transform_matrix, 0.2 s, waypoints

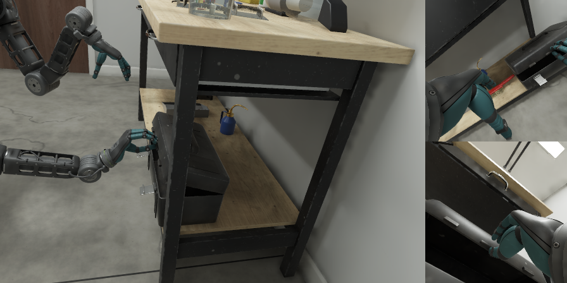R 593 -237 202, 100 -1 -6, 6 0 100, 17, tips 15 31 124, 21 62 125, 4 63 125, -12 63 122. L 455 52 328, 0 0 -100, -100 0 0, 96, tips 15 12 123, 21 -106 124, 4 -106 125, -13 -107 122. Base. Camera 485 -1159 722, 29 83 -47, 96 -25 14
right matrix: 0.012 0.059 0.998 0.593 1.000 0.003 -0.012 -0.237 -0.004 0.998 -0.059 0.202; gripper: 0.017; thumb: 0.015 0.031 0.124; index: 0.021 0.062 0.125; middle: 0.004 0.063 0.125; ring: -0.012 0.063 0.122
left matrix: 0.000 -1.000 -0.002 0.455 -1.000 0.000 0.000 0.052 0.000 0.002 -1.000 0.328; gripper: 0.096; thumb: 0.015 0.012 0.123; index: 0.021 -0.106 0.124; middle: 0.004 -0.106 0.125; ring: -0.013 -0.107 0.122
base: 0.000 0.000 0.000

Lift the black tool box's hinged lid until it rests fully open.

right matrix: 0.010 0.194 0.981 0.613 1.000 0.002 -0.010 -0.237 -0.004 0.981 -0.194 0.237; gripper: 0.014; thumb: 0.016 0.034 0.124; index: 0.021 0.062 0.126; middle: 0.004 0.062 0.125
left matrix: 0.000 -1.000 0.000 0.457 -1.000 0.000 0.001 0.052 -0.001 0.000 -1.000 0.329
